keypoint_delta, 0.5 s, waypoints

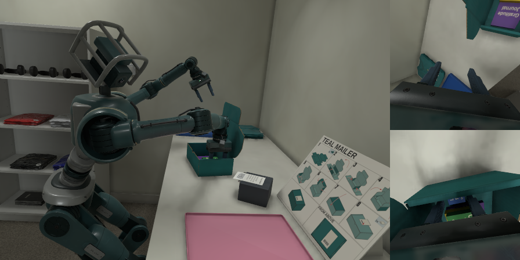R 136 463 1144, 0 100 -1, -97 0 -26, 53. L 80 185 1473, 48 87 13, -84 50 -23, 64. Base. Camera 502, 2 25 97, 100 -7 0

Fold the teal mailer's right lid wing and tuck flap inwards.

R502401468497498519495498529 L500500499499499500499499500 B500500500
